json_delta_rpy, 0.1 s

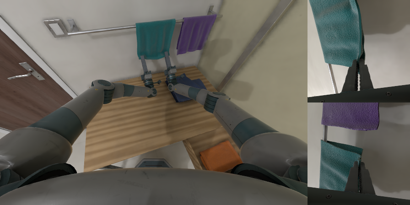R 887 -93 1057, 77 24 59, 56 17 -81, 4. L 822 82 1062, 77 24 58, 56 17 -81, 6. Base. Head 0 54. Camera 130 0 1483, 58 0 -82, 0 -100 0

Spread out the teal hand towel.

{"right": {"position": {"x": -4.2, "y": -0.1, "z": -1.3}, "rotation": {"roll": -0.2, "pitch": 0.8, "yaw": -0.2}, "grip": 0.00}, "left": {"position": {"x": -3.8, "y": 0.3, "z": -1.6}, "rotation": {"roll": -0.2, "pitch": 0.8, "yaw": -0.5}, "grip": 0.05}}
